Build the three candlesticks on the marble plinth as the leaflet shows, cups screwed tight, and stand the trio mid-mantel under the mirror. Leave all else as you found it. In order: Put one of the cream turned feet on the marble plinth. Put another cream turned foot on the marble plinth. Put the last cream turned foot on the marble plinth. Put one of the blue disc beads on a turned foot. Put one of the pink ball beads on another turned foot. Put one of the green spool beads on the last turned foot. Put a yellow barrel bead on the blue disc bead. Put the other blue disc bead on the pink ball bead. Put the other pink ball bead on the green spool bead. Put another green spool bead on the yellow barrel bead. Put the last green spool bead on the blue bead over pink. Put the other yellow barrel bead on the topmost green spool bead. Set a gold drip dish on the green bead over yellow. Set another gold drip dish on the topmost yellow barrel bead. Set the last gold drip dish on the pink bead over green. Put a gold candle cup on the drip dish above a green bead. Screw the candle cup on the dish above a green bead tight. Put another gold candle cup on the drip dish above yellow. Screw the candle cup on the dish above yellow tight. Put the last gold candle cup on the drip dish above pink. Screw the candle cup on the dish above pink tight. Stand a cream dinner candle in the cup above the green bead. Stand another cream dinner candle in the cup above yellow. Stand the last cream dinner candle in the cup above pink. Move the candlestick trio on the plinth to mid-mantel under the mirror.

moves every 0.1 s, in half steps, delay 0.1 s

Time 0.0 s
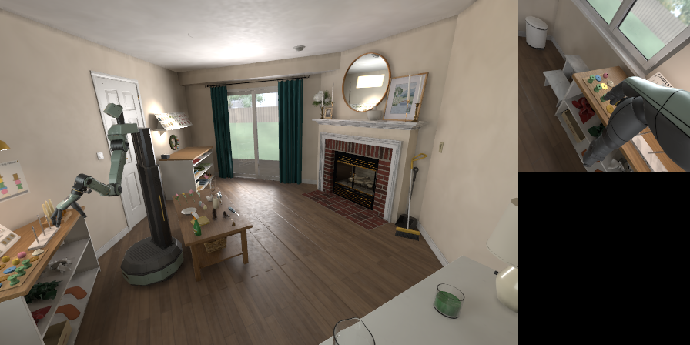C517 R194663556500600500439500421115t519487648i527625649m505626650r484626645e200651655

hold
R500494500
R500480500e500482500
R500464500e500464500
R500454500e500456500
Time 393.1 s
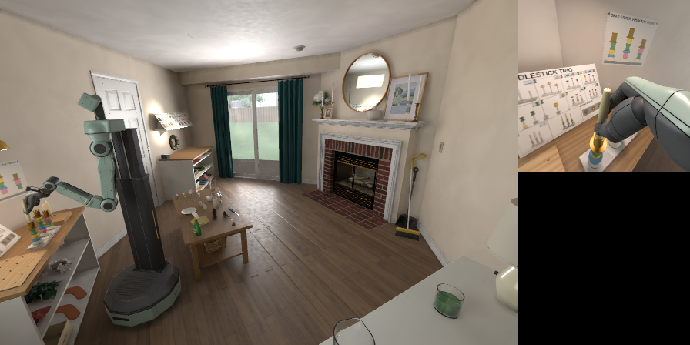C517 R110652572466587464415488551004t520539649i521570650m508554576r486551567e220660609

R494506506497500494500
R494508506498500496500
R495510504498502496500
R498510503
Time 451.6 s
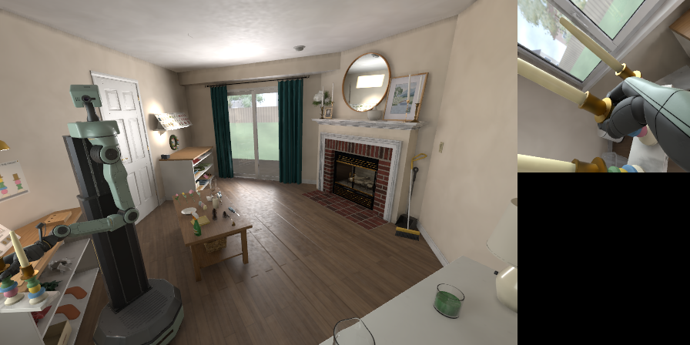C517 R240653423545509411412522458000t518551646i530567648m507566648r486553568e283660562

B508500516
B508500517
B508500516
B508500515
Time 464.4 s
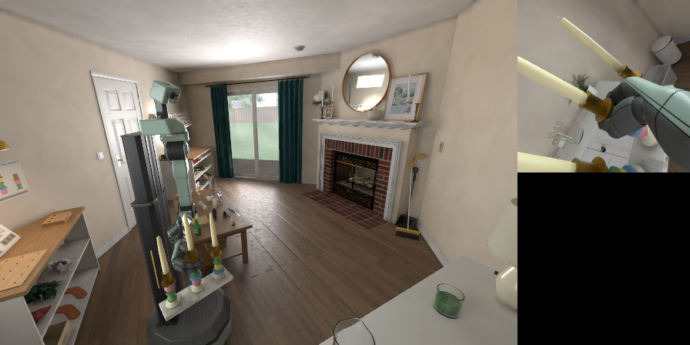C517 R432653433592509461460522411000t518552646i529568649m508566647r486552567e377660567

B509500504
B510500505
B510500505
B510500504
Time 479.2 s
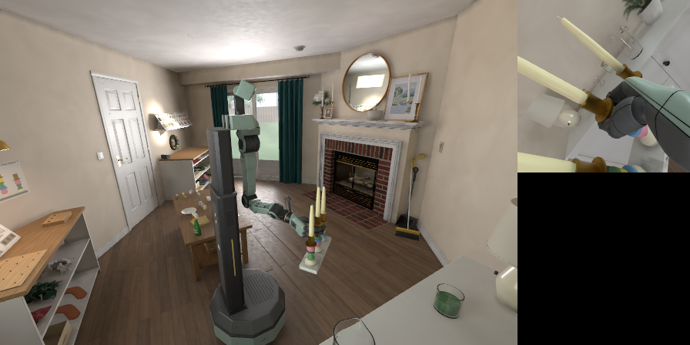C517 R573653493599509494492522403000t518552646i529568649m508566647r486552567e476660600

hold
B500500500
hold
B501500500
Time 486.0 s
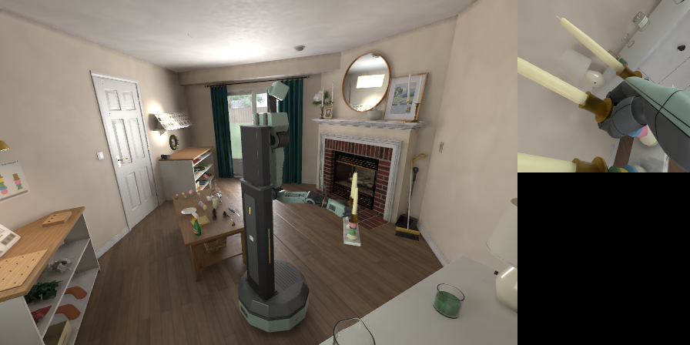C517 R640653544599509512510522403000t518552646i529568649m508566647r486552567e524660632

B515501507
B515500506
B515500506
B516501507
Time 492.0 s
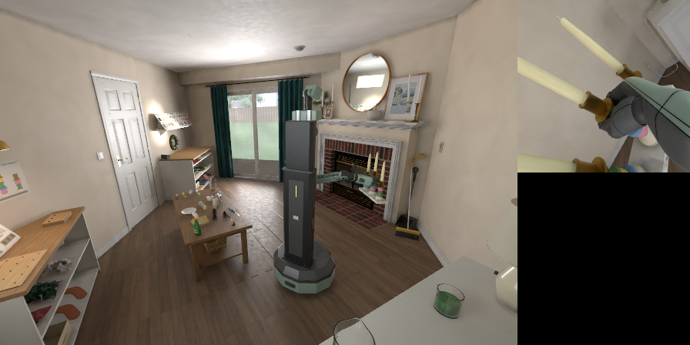C517 R735653674588509547544522413000t518552646i529568649m508566647r486552567e596660715

B517500506
B517500508
B517501508
B517500507
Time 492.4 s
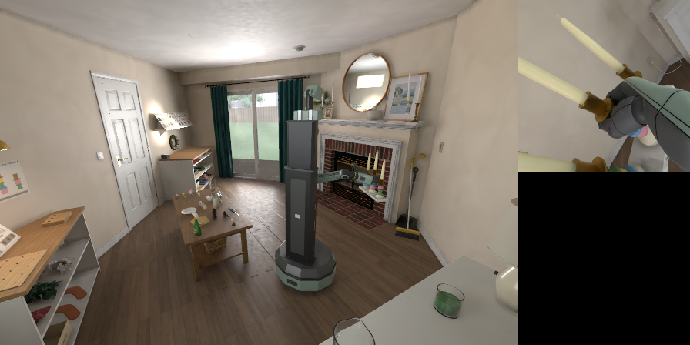C517 R740653683587509548546522414000t518552646i529568649m508566647r486552567e599660721

B516500506
B516500508
B516501509
B516501507
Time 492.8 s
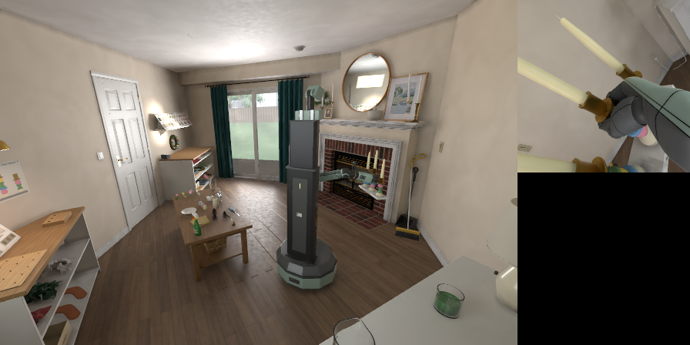C517 R744653693586509550548522415000t518552646i529568649m508566647r486552567e603660727

B516500506
B516500506
B516500507
B516500507
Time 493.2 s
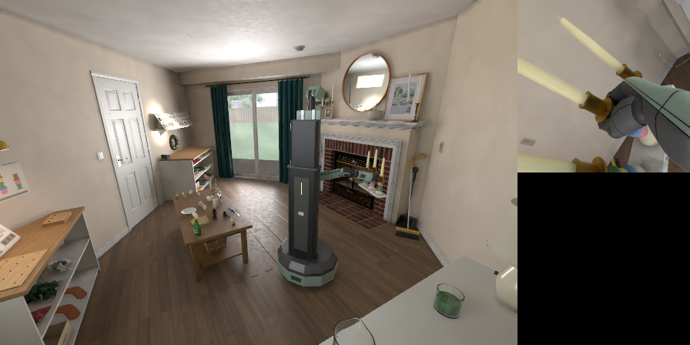C517 R748653702585509552549522416000t518552646i529568649m508566647r486552567e606660733

B516500507
B516500508
B515500507
B515500507
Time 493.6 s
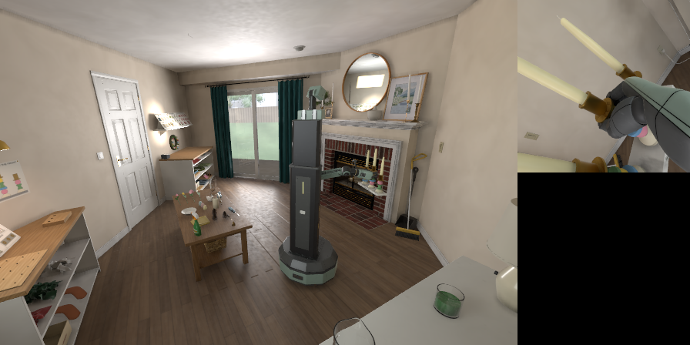C517 R752653711584509554551522417000t518552646i529568649m508566647r486552567e609660740

B515501507
B515501507
B515500506
B515500506
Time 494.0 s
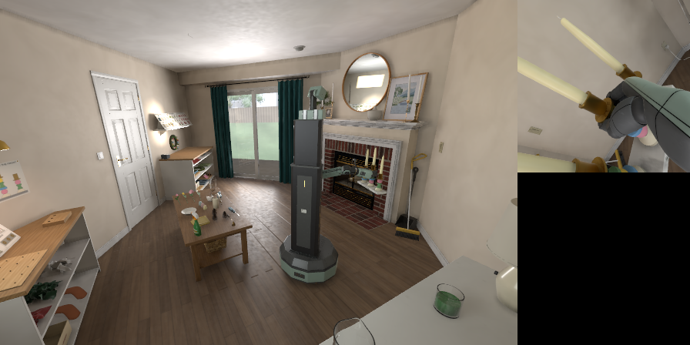C517 R755653720582509556553522418000t518552646i529568649m508566647r486552567e612660745

B514500507
B514500507
B514500506
B514500506
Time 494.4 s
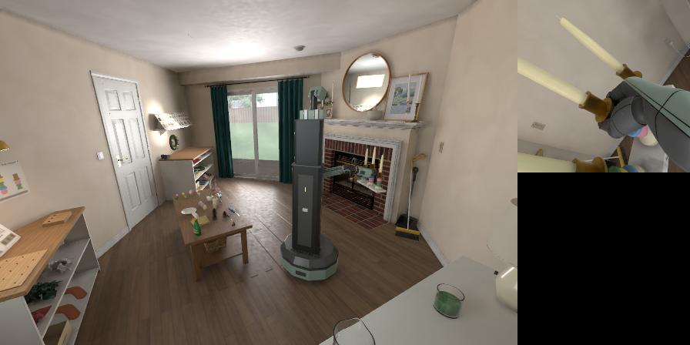C517 R758653729581509557555522419000t518552646i529568649m508566647r486552567e614660751

B514500507
B514500507
B514500506
B513500506
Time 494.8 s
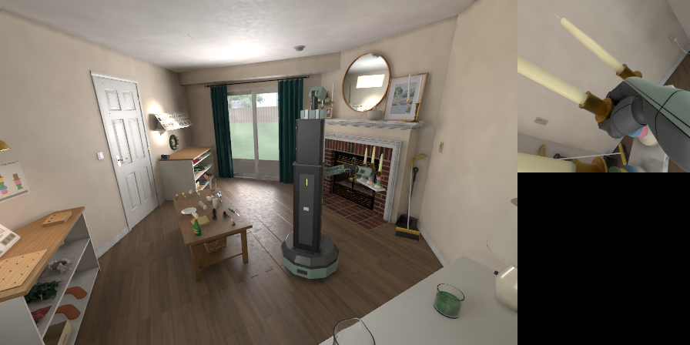C517 R761653737580509559556522420000t518552646i529568649m508566647r486552567e617660757

B513500506
B513500506
B513500506
B513500506
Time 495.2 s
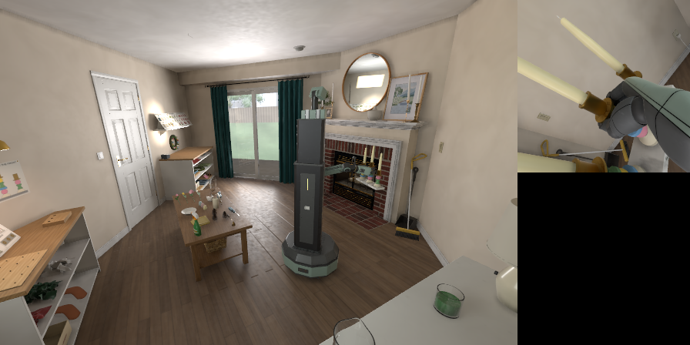C517 R763653745579509560558522421000t518552646i529568649m508566647r486552567e619660762

B512500506
B512500506
B512500506
B512500505
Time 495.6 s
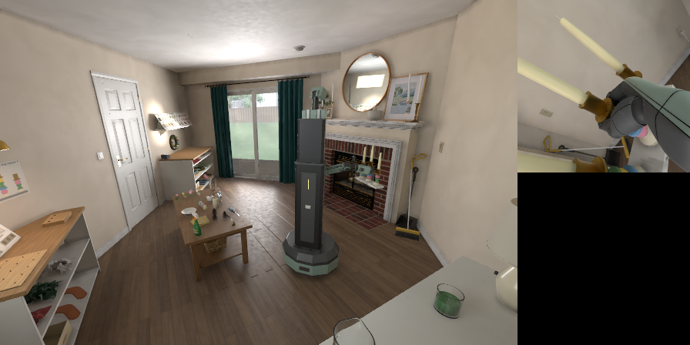C517 R765653752578509562559522422000t518552646i529568649m508566647r486552567e620660767

B512500505
B511500505
B511500505
B511501505
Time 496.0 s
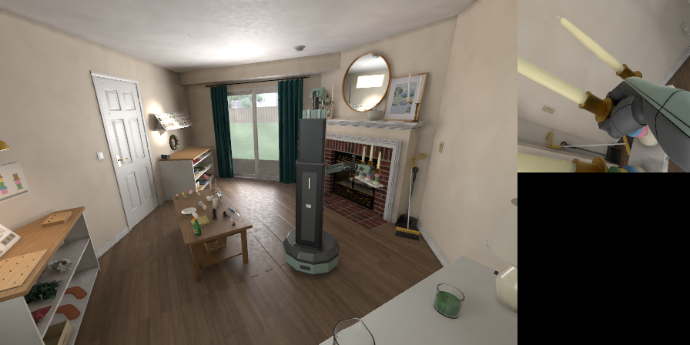C517 R767653759577509563560522423000t518552646i529568649m508566647r486552567e622660772

B511501505
B511500504
B510500504
B510500505
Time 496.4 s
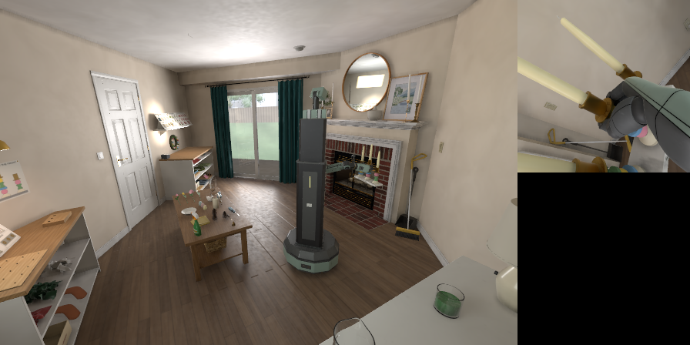C517 R769653766576509564561522424000t518552646i529568649m508566647r486552567e624660776

B510501505
B510501505
B509500504
B509500503
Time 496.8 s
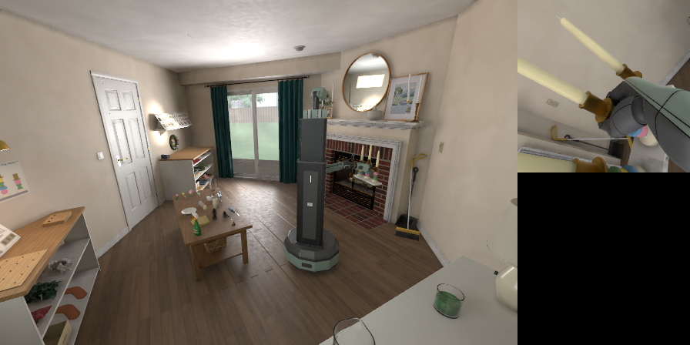C517 R770653772575509565562522425000t518552646i529568649m508566647r486552567e625660780

B509500504
B509500504
B509500504
B509500504
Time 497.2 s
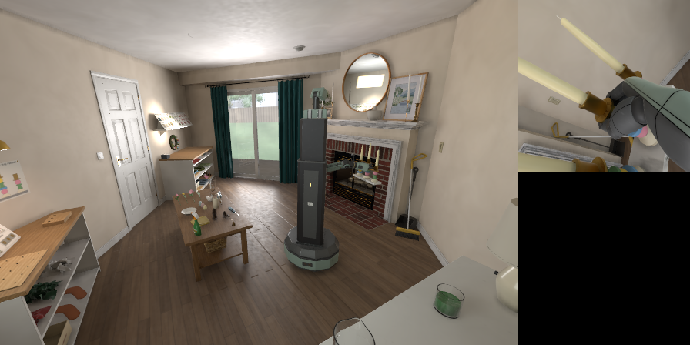C517 R771653777574509566563522426000t518552646i529568649m508566647r486552567e626660784

B508500504
B507500504
B507500504
B508500504
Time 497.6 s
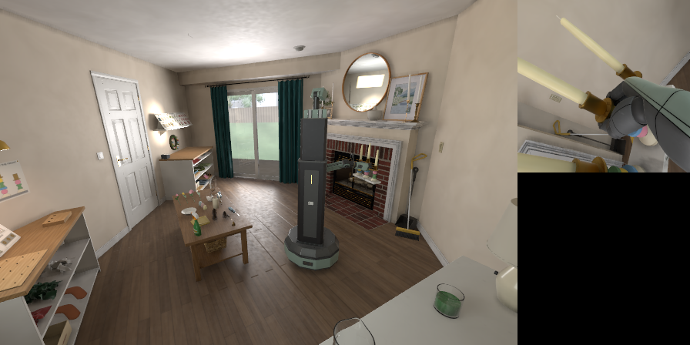C517 R772653782574509567564522427000t518552646i529568649m508566647r486552567e627660787

B508500503
B507500503
B506500503
B506500503
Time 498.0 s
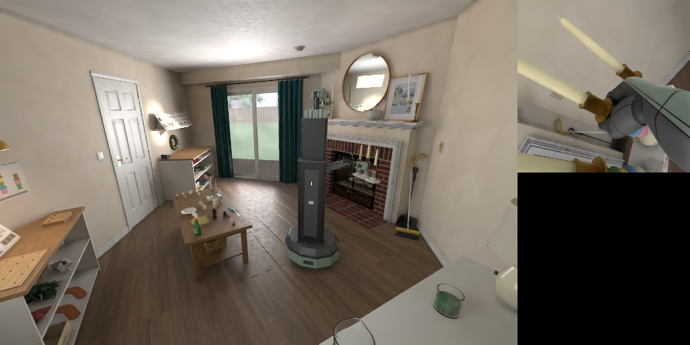C517 R773653787573509568565522427000t518552646i529568649m508566647r486552567e628660791

B506500503
B506500503
B506500503
B506500502
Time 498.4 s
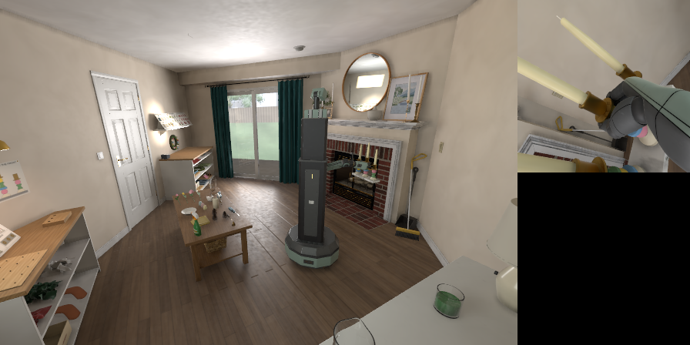C517 R774653791572509568565522428000t518552646i529568649m508566647r486552567e629660793

B505500502
B504500502
B504500503
B505500502
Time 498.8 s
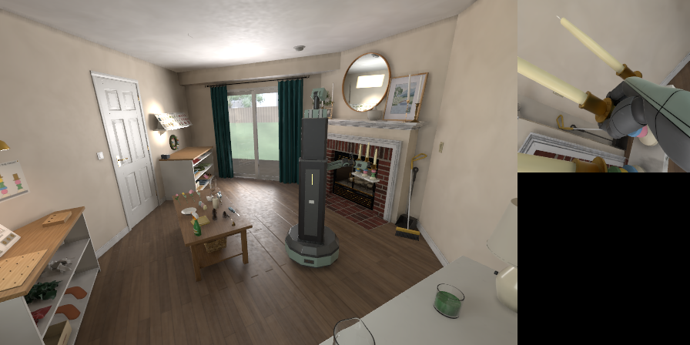C517 R774653793572509569566522428000t518552646i529568649m508566647r486552567e629660795

B505500502
B504500502
B503500502
B503500501
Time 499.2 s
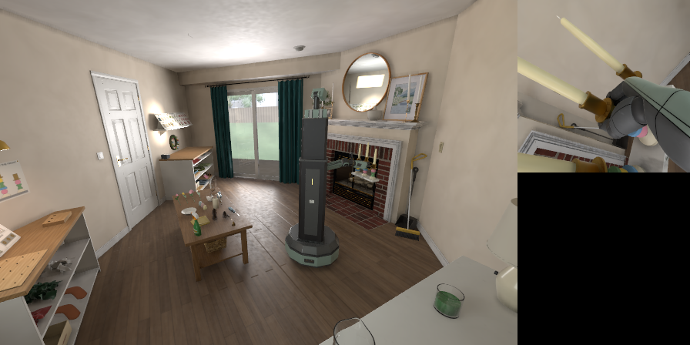C517 R775653796572509569566522429000t518552646i529568649m508566647r486552567e630660797

B503500501
B503500501
B503500502
B502500501
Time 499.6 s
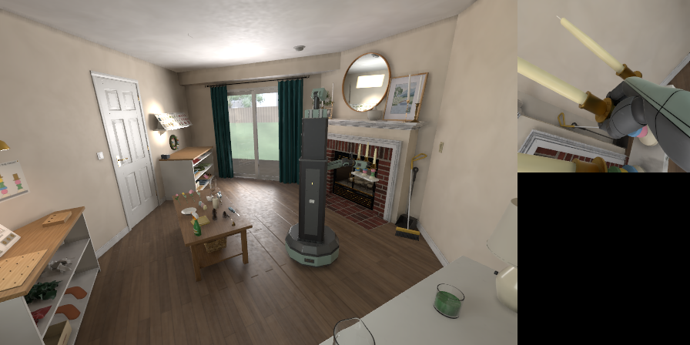C517 R775653798571509570567522429000t518552646i529568649m508566647r486552567e630660798

B502500501
hold
B501500501
B501500501
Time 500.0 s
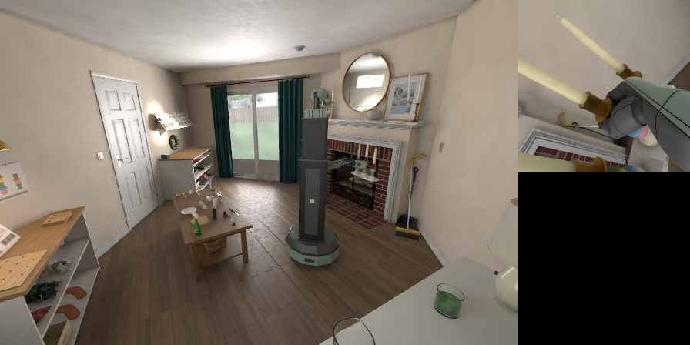C517 R775653799571509570567522429000t518552646i529568649m508566647r486552567e630660799

B501500501
B501500500
hold
hold
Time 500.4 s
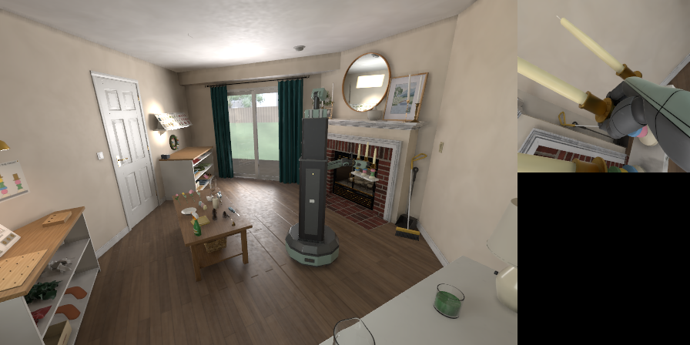C517 R775653800571509570567522429000t518552646i529568649m508566647r486552567e630660799

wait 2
B501500500
B503500500
B505500500
B506500500
